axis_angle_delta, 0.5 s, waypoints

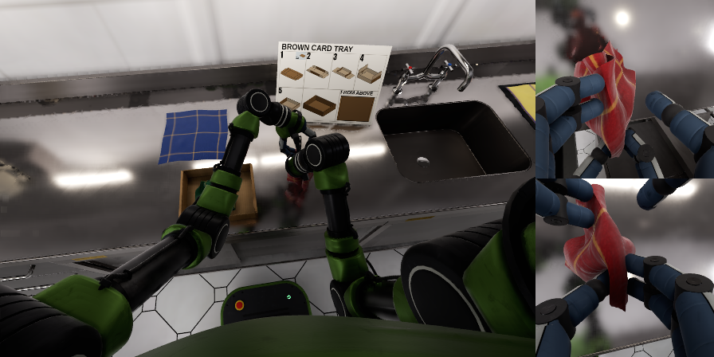R 482 -190 157, 42 -32 -85, 1 -94 35, 0, tips 0 -11 147, 12 7 148, -12 6 148. L 547 -186 160, -14 -34 -93, 0 -94 34, 34, tips 0 26 145, 12 -25 146, -12 -25 146. Base. Camera 99 -11 813, 48 -7 -88, -15 -99 0

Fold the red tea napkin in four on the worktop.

right position: 0.0 0.0 0.0; gripper: 0.0; thumb: 0.0 1.5 -0.7; index: 0.0 -1.1 -0.5; middle: 0.0 -1.2 -0.6
left position: 0.4 0.1 0.3; gripper: 3.5; thumb: 0.0 0.0 0.0; index: 0.0 0.0 0.0; middle: 0.0 0.0 0.0
base: 0.0 0.0 0.0
